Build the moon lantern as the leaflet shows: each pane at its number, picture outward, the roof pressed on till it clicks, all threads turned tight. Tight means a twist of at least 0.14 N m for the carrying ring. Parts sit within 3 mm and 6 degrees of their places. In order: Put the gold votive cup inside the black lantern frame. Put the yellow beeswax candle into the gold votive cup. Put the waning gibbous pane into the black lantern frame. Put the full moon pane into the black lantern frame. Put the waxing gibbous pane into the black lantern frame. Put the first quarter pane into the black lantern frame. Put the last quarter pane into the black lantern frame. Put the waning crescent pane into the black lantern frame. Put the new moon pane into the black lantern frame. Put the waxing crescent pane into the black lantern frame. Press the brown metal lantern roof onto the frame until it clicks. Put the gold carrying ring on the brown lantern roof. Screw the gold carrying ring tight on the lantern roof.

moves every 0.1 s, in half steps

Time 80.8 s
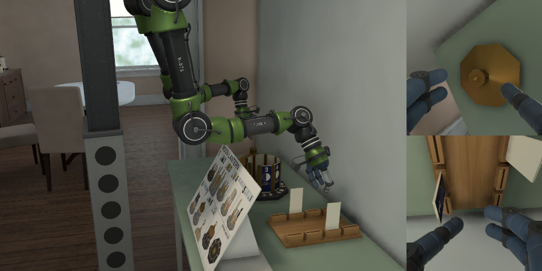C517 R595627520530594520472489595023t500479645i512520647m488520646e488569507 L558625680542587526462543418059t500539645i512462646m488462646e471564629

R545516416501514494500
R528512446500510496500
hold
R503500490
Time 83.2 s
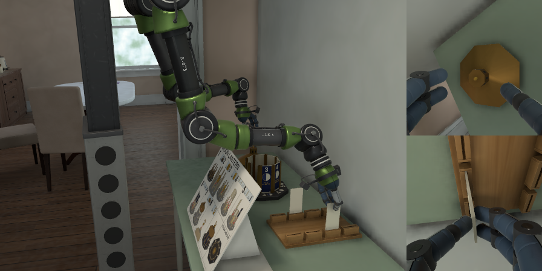C517 R600639511533593518477490597000t500490647i512507648m488508648e493568506 L558625680542587526462543418059t500539645i512462646m488462646e471564629

Rt500506496i500494497m500495497
R498496500t500512493i500490495m500491495
R498474500t500515492i500488494m500489495
R498450500
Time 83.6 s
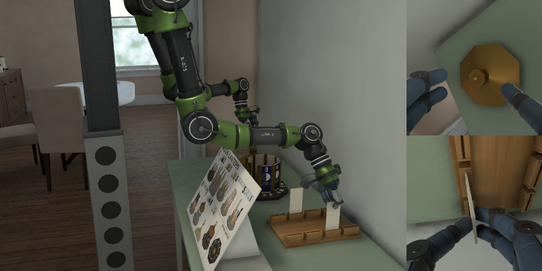C517 R600637511532593518477489597000t500492645i512506646m488507646e493568506 L558625680542587526462543418059t500539645i512462646m488462646e471564629

R498428498t500513494
R498416502500498500500
R492404517496494498500
R482398538494486499500
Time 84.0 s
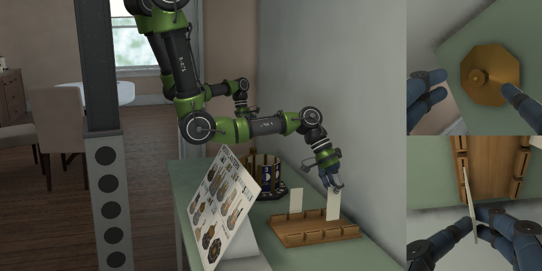C517 R599623512533593517475491596000t500492645i512506646m488507646e491568506 L558625680542587526462543418059t500539645i512462646m488462646e471564629

R469402564490474499500
R459414585488462499500
R451426598488450497500
R444436605489438495500
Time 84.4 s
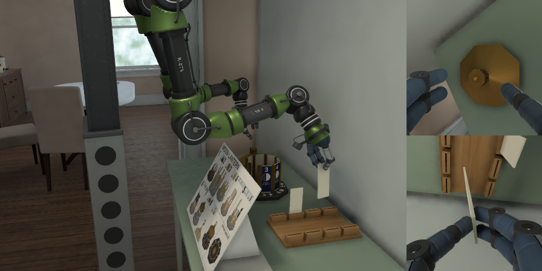C517 R593609526530594518455498589000t500492645i512506646m488507646e487569507 L558625680542587526462543418059t500539645i512462646m488462646e471564629

R438446608495428494500
R436454608499422494500
R432462608501418494500
R430470609503416492500
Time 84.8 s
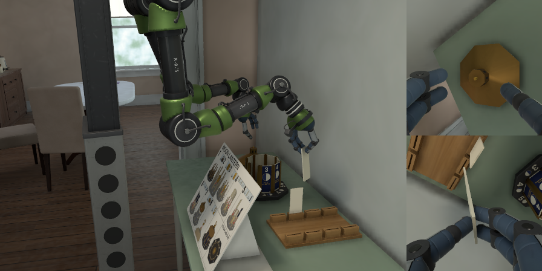C517 R582601545523593528421501561000t500492645i512506646m488507646e479570505 L558625680542587526462543418059t500539645i512462646m488462646e471564629

R426476611505418493500
R424482611507424495500
R424488611506432497500
R424492611506440499500
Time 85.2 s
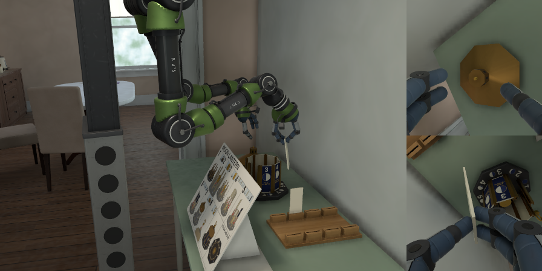C517 R569598564512592537403503523000t500492645i512506646m488507646e475570503 L558625680542587526462543418059t500539645i512462646m488462646e471564629

R424498613504448502500
R424502613503456506500
R427506615501466508500
R429508615499472510500
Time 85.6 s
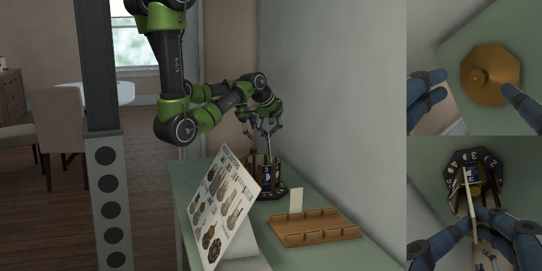C517 R557599582500592539400500499000t500492645i512506646m488507646e476570504 L558625680542587526462543418059t500539645i512462646m488462646e471564629

R429510617497480512500
R431514615498486514500
R439520600496492515500
R451524580496496515500
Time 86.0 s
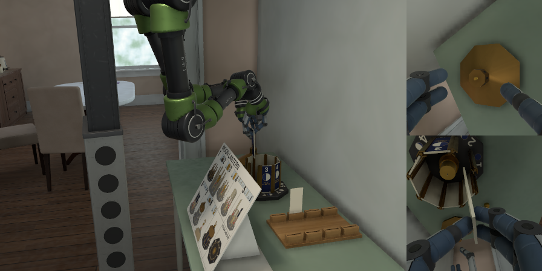C517 R546602601490593536401493491000t500492645i512506646m488507646e482569511 L558625681542587526462543418059t500539645i512462646m488462646e471564629

R469518548
R484510522
R493502505
hold
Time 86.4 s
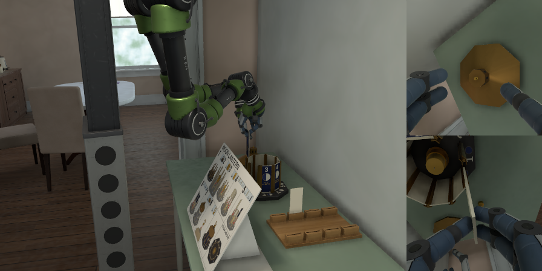C517 R543604605487593535401489491000t500492645i512506646m488507646e484569515 L558625681542587526462543418059t500539645i512462646m488462646e471564629

hold
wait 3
R500498496
hold
hold
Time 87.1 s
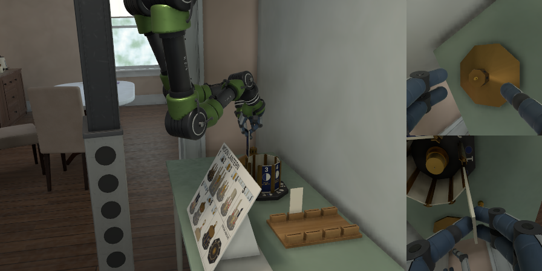C517 R543604605487593535401489491000t500492645i512506646m488507646e484569515 L558625681542587526462543418059t500539645i512462646m488462646e471564629

R500512496498500502500
R498524496498502502500
R498532496
R498538498
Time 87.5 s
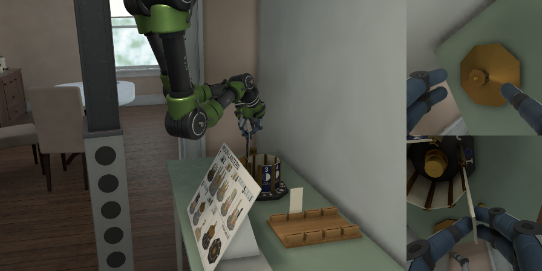C517 R543607605486593534401488491000t500492645i512506646m488507646e484569515 L558625681542587526462543418059t500539645i512462646m488462646e471564629

R498554498
R498572498
R498588496i500488494
R500596496
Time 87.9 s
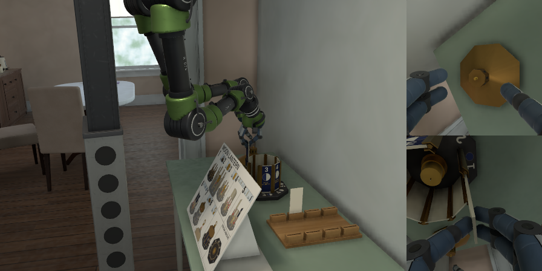C517 R543618605486593534401488491000t500492645i512506646m488507646e483569514 L558625681542587526462543418059t500539645i512462646m488462646e471564629

R500598496
R498592496
R498574496
R498554496
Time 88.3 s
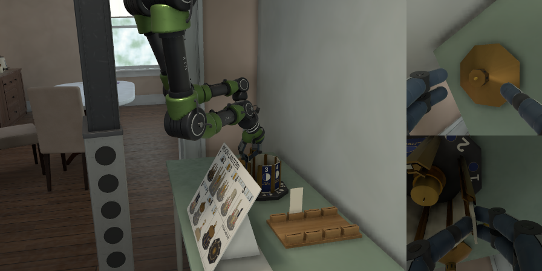C517 R543633605486593534401488491000t500492645i512506646m488507646e483569514 L558625681542587526462543418059t500539645i512462646m488462646e471564629

R500532496
hold
hold
hold
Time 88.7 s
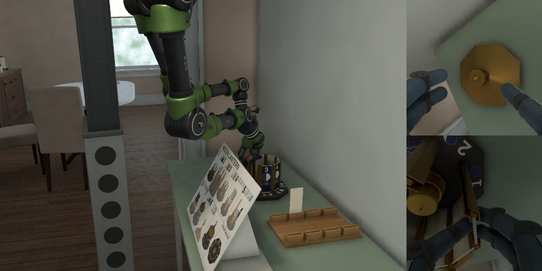C517 R543637605486593534401488492000t500492645i512506646m488507646e484569515 L558625681542587526462543418059t500539645i512462646m488462646e471564629

Rt500509496i500491495m500492496 Lt500496500i500504500m500504500
R500496496t500503499i500497499m500497499 L499498492t500488500i500512500m500512500
Rt500499500i500501500m500501500 L504494467498496500500i500512500m500512500
R498490496t500498500i500502500m500502500 L511490434494490501500t500488500i500512500m500512500
R498458498t500497500i500503500m500503500 L515490400490486503500i500508500m500508500
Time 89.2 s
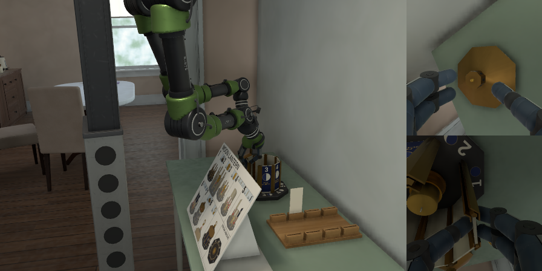C517 R543637605486593534401488492001t500490645i512508647m488508647e483569514 L559625677541587526464542417037t500527645i512473647m488473647e471564628

R499422494500502500500t500496500i500504500m500504500 L516492375488482503500t500491497i500507498m500507498
R509402469499512494500t500489500i500511500m500511500 L517492363488482503500t500498500i500503500m500503500
R519400439499524488500t500491500 L514494359488480503500t500495499i500505499m500505499
R530406414498534482500i500508500 L514494359488480501500t500484494i500514496m500514496
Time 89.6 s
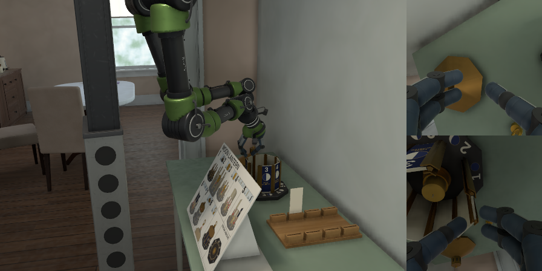C517 R544623601491593535400491497018t500481645i512516646m488516646e481569511 L562624656537590525472536411024t500521644i512479646m488479646e468566621

R535412401498538480500 L512496360488480501500t500500501i500501500m500501500
R538416395498540480500 L512496360488480503500t500490497i500509498m500509498
R540420393498540482500 L510496358488482503500t500508504i500495503m500495503
R542420393498538482500 L510496358488482503500i500496502m500496502
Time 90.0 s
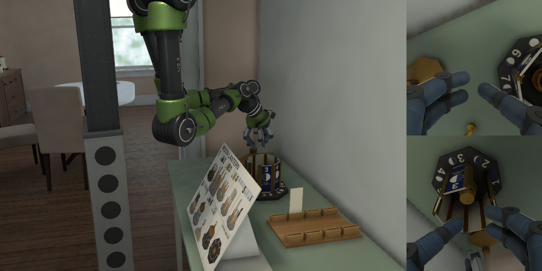C517 R551609585508594534402502519024t500479645i512520647m488520647e475570503 L564623632532592523482530406008t500512643i512487645m488487645e465567615

R544420392498536484500 L508496360490482503500
R544420394498534484500 L508498360491482505500
R544418394496532486500 L508498360491482505500
R547418396497532488500 L508500360491482505500
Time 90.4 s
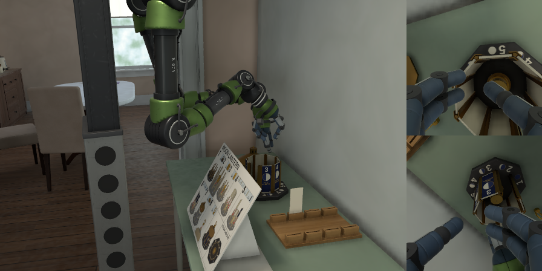C517 R559596567523592531408510538024t500479645i512520647m488520647e471570498 L566623609527594522492525404021t500519645i512482647m488482647e466567610

R549418398497530490500 L508500360491482505500
R551418398497530490500 L512500360491482505500
R551418400497528490500 L514502359493482505500
R553418399497528492500 L516504361493482505500
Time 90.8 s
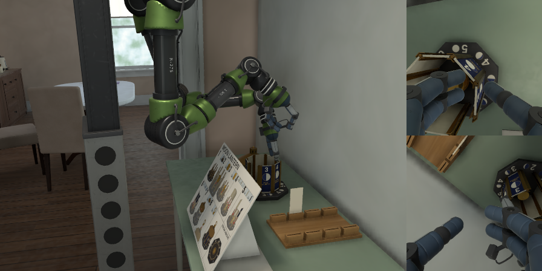C517 R568582550532591525416515553024t500479645i512520647m488520647e471570500 L568624586522595521501521402021t500520645i512482647m488482647e470566605

R553418401497530492500 L518504361491482505500
R555420401497530492500 L521506363491482507500
R557422403495532493500 L523510363491482507500
R559424403495532493500 L525512364491482507500
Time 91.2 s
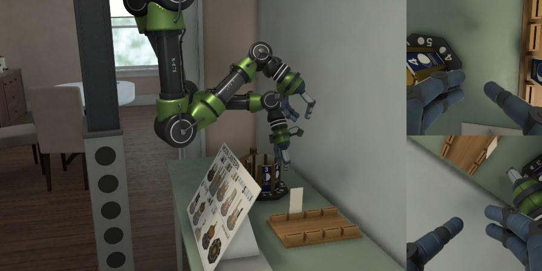C517 R578569534540590518427519566024t500479645i512520647m488520647e477570504 L572625563516597519511517402021t500520645i512482647m488482647e479562597

R561424402497534492500 L527516368489484507500
R561424402497536492500 L527520384489486505500
R559428403497536492500 L522522407491488505500
R555436413497534492500 L514516442
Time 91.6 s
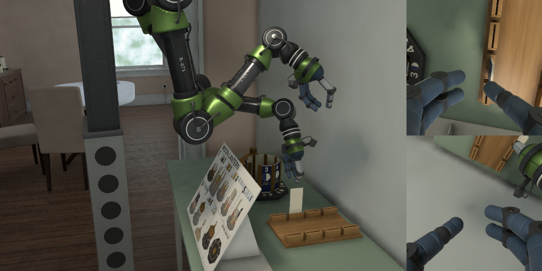C517 R589557517546588508442523578024t500479645i512520647m488520647e490569508 L577629543510598515519513403021t500520645i512482647m488482647e490555588

R544448429499528492500
R527464455499520494500
hold
hold
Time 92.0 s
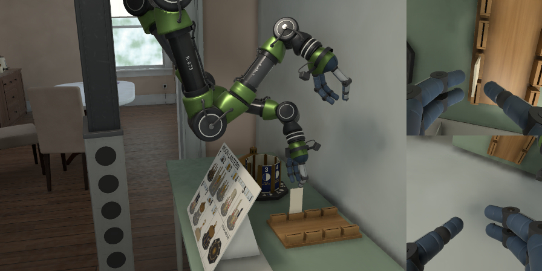C517 R595550507549587502453524585024t500479645i512520647m488520647e499567509 L578630539509599514521512403021t500520645i512482647m488482647e493553586

hold
hold
hold
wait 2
R495498507
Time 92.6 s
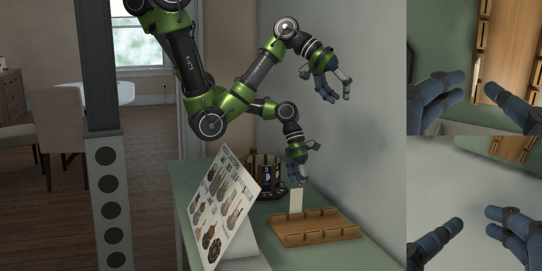C517 R595550507550587501454525585024t500479645i512520647m488520647e499567509 L578630539509599514521511403021t500520645i512482647m488482647e493553586

L496498502
hold
hold
L498498502
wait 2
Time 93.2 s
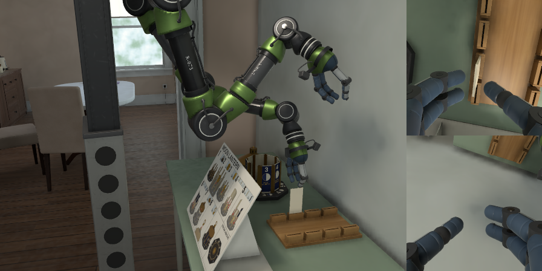C517 R595550508550587501454525585024t500479645i512520647m488520647e499567509 L578630539509599514521511403021t500520645i512482647m488482647e493553586

L496514502t500495500i500505500m500505500
L496532504
L494544505t500495500i500505500m500505500
L496542504t500495500i500505500m500505500
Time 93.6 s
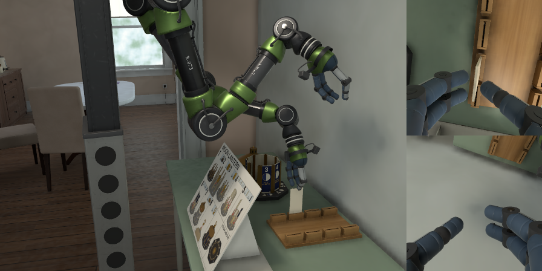C517 R595550508550587501454525585024t500479645i512520647m488520647e499567509 L578634540509599514521512403012t500515645i512486647m488486647e494552585

L496530502t500495500i500505500m500505500
Lt500495500i500505500m500505500
Lt500495500i500505500m500505500
L498498500t500495500i500505500m500505500
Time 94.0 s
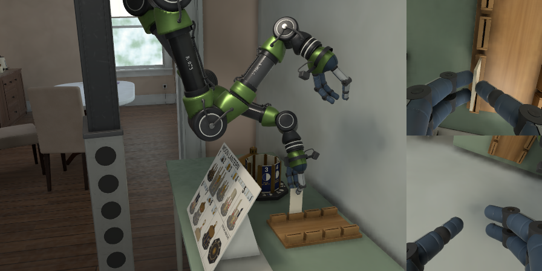C517 R595550508550587501454525585024t500479645i512520647m488520647e499567509 L577638540509599514521511403002t500510646i512491647m488491647e495551585

Lt500498499i500502499m500502499
L498494500t500493496i500506497m500506497
L498474502t500488493i500510495m500510495
L498450502t500486493i500511495m500511495
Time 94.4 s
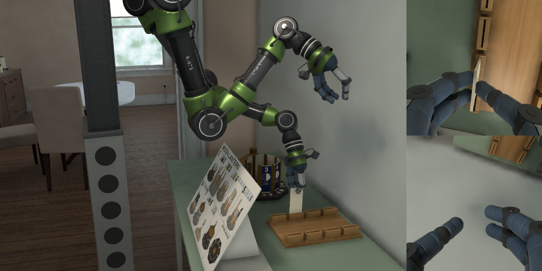C517 R595550508550587501454525585024t500479645i512520647m488520647e499567509 L578637540509599514521511403000t500508645i512493646m488493646e495551585

L496428502
L494418505500504498500
L484424520500528486500
L472440539503554471500
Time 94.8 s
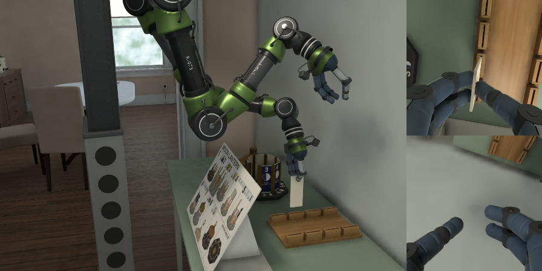C517 R595550507550587501454525585024t500479645i512520647m488520647e499567509 L577625540512598513517511402000t500508644i512493646m488493646e490555587

L464458552510578461500
R496498502 L462468559515588454500
L462474557523594451500
L464478552527594451500
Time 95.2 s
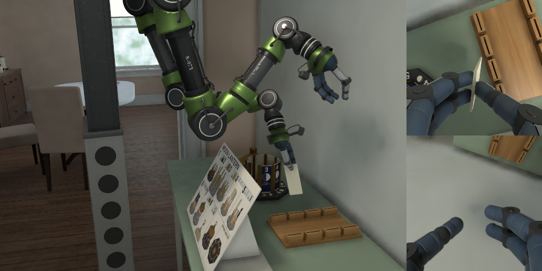C517 R595550508550587501454525585024t500479645i512520647m488520647e499567509 L572619549541591507474519405000t500508644i512493646m488493646e475564596

L467482550531594454500
L471482548535594456500
L473482545538596459500
L475482545540596463500
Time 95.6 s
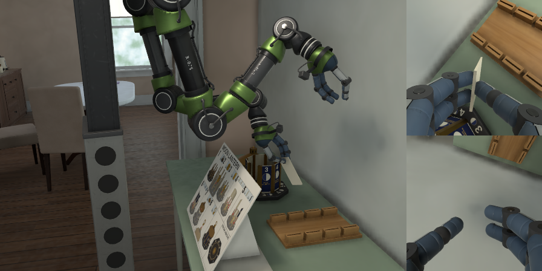C517 R595550508550587501454525585024t500479645i512520647m488520647e499567509 L568615557564577494438546436000t500508644i512493646m488493646e463568602

L475482543541596467500
L477480543541596471500
L478480541541598475500
L480480540542598479500
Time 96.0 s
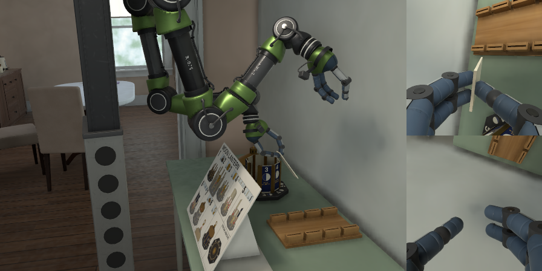C517 R595550508550587501454525585024t500479645i512520647m488520647e499567509 L565612564568569474427568488000t500508644i512493646m488493646e457569605

L480480540543598485500
L482478540543598489500
L482478540543598493500
L482478540544600497500
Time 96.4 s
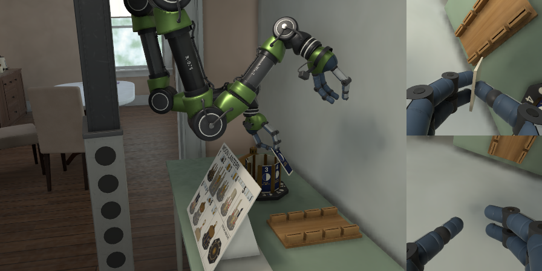C517 R595550508550587501454525585024t500479645i512520647m488520647e499567509 L562609570553573456442569544000t500508644i512493646m488493646e459569606

L480478540544600501500
L480476540547598505500
L480476540547598509500
L479476543548598513500
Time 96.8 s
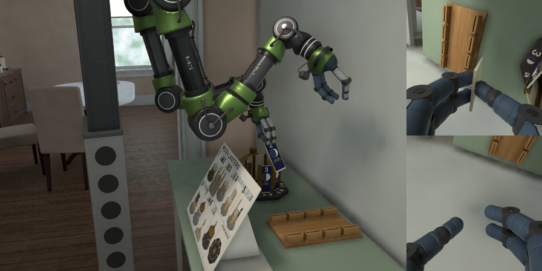C517 R595550508550587501454525585024t500479645i512520647m488520647e499567509 L558605577525585454478551583000t500508644i512493646m488493646e465567605

L477478545548598515500
L475478547548598517500
L470480554548598517500
L466484556546596517500
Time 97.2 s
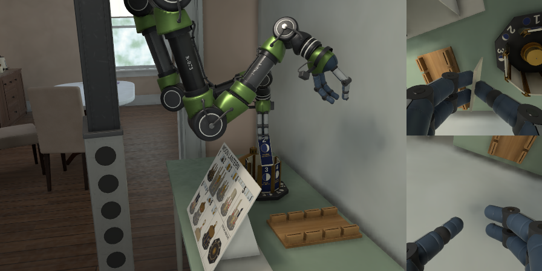C517 R595550508550587501454525585024t500479645i512520647m488520647e499567509 L554602585495596473526527593000t500508644i512493646m488493646e471566603

L464496556540586512500
L468506552531570507500
L478508537520546502500
hold
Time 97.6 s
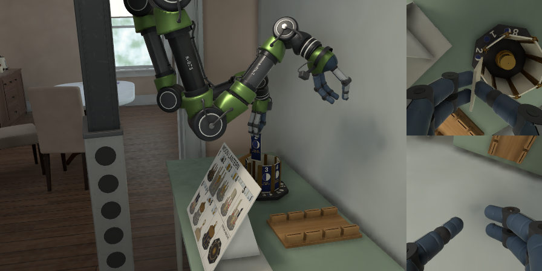C517 R595550508550587501454525585024t500479645i512520647m488520647e499567509 L549602594483599497562513577000t500508644i512493646m488493646e466567603

L495502507
hold
hold
L498498500500500500500
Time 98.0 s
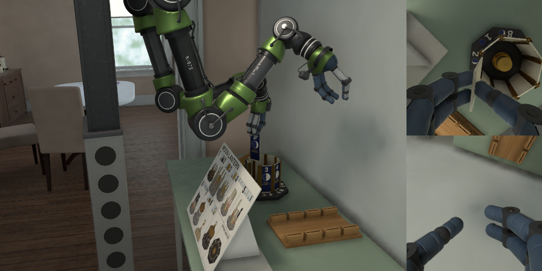C517 R595550508550587501454525585024t500479645i512520647m488520647e499567509 L549603594484599500565511575000t500508644i512493646m488493646e465567604

L496502500498500502500
L496508500496500504500
L496518500494500505500
L496528500
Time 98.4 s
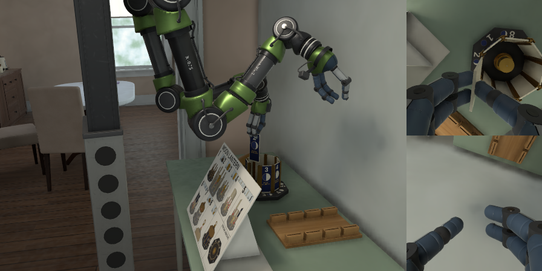C517 R595550508550587501454525585024t500479645i512520647m488520647e499567509 L548604594482598498565513575000t500508644i512493646m488493646e466567604

L498542500t500488495i500512495m500511495
L496556500
L498574500
L496592500
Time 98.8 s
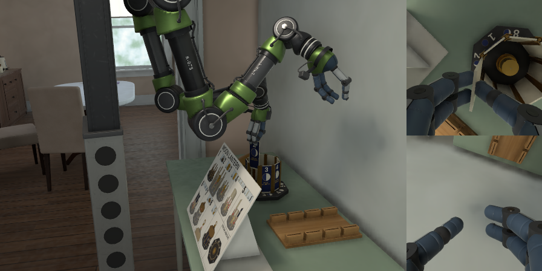C517 R595550508550587501454525585024t500479645i512520647m488520647e499567509 L548613594481598497565515575000t500508645i512493646m488493646e465567604

L496604500
L496606502
L498594502
L498574500
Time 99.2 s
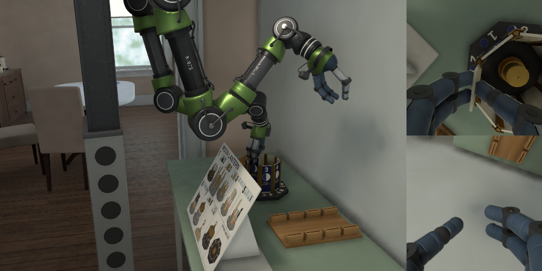C517 R595550508550587501454525585024t500479645i512520647m488520647e499567509 L548630594481598497565515575000t500508645i512493646m488493646e464568604

L498550500
hold
hold
hold
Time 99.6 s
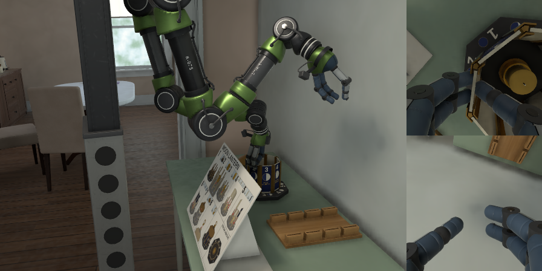C517 R595550508550587501454525585024t500479645i512520647m488520647e499567509 L548636594481598497565515575000t500508645i512493646m488493646e464567604

hold
Lt500494497i500506497m500506497
L498498500t500501500i500501500m500501500
Lt500502500i500498500m500498500
L498492500t500502500i500497500m500497500
L498462500t500503500i500496500m500496500
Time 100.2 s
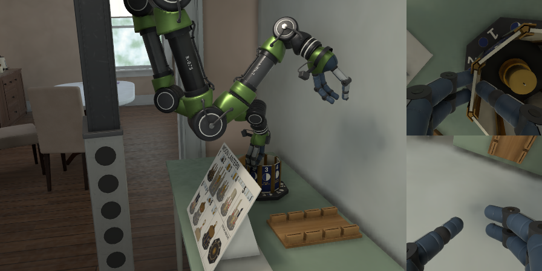C517 R595550508550587501454525585024t500479645i512520647m488520647e499567509 L548636594481598497565515575003t500510645i512491647m488490646e464568604

L499432508500498498500t500508500i500492500m500492500
L509426541501486492500t500516500i500484500m500485500
L517442581502472484500t500522500i500478500m500478500
L525464614501458478500t500519500i500481500m500481500
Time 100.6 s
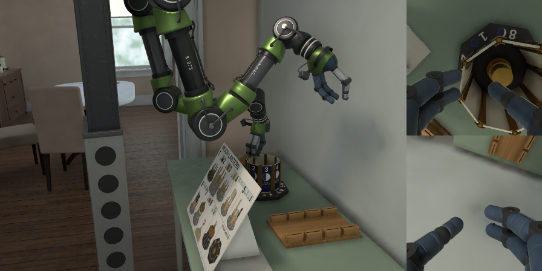C517 R595550507550587501454525585024t500479645i512520647m488520647e499567509 L550625602487599496558511581037t500528645i512474647m488474647e463568606

L525480630503450473500
L524492636503446471500t500505500
L520498639505444471500
L516502639505444471500
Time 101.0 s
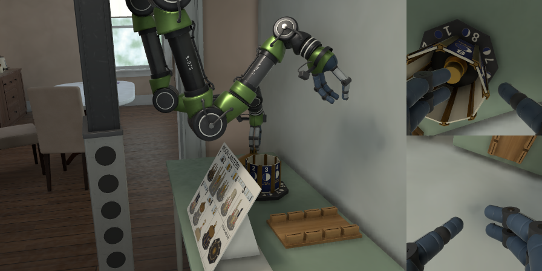C517 R595550508550587501454525585024t500479645i512520647m488520647e499567509 L555624624504600496532503595054t500536645i512465647m488465647e460568609

L512506640507444471500
L508512638505442471500
L506516638505444471500
L506522636505446473500
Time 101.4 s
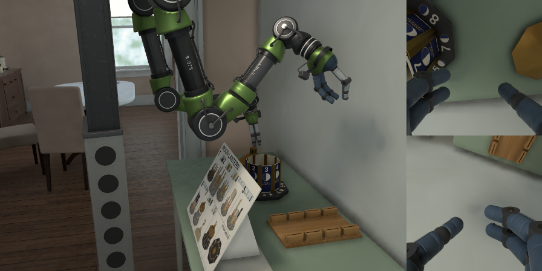C517 R595550508550587501454525585024t500479645i512520647m488520647e499567509 L557626648520598502500498600054t500536645i512465647m488465647e460568612

L504526636503448477500
L506530636504452481500
L505534634502454484500
L507538632501460488500
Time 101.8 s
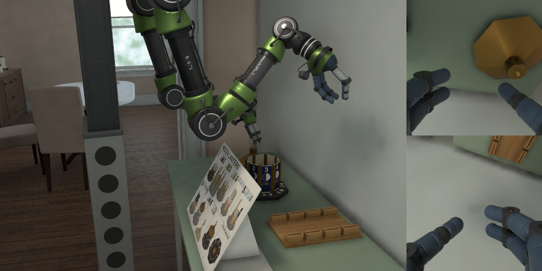C517 R595550508550587501454525585024t500479645i512520647m488520647e499567509 L558631670529595510472499596054t500536645i512465647m488465647e465567617

L511544628501464490500
L511546612499472494500
L510544587500478496500
L504530554
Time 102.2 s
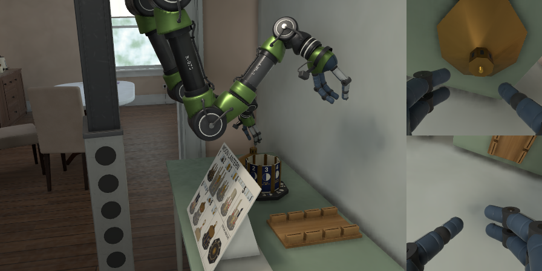C517 R595550508550587501454525585024t500479645i512520647m488520647e499567509 L560639688531594514457501590054t500536645i512465647m488465647e475563625

L501516524
L499504506
hold
hold
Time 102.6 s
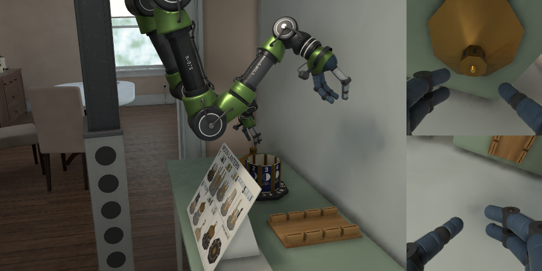C517 R595550508550587501454525585024t500479645i512520647m488520647e499567509 L560640690531594515456500590054t500536645i512465647m488465647e478562627

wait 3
L500498498
hold
hold
L498524498t500495500i500505500m500505500
